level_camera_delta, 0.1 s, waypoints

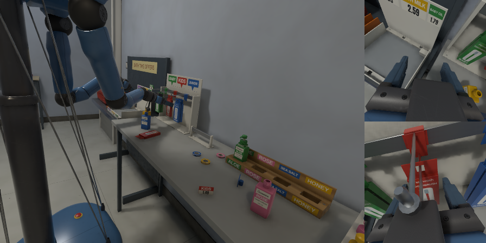R -72 261 1296, 77 33 55, 58 0 -81, 74. L -369 221 1396, 43 57 70, 85 0 -53, 74. Base. Camera 421, 3 28 96, 100 -10 0

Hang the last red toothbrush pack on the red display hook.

R462497467499500501503 L500500500 B500501500
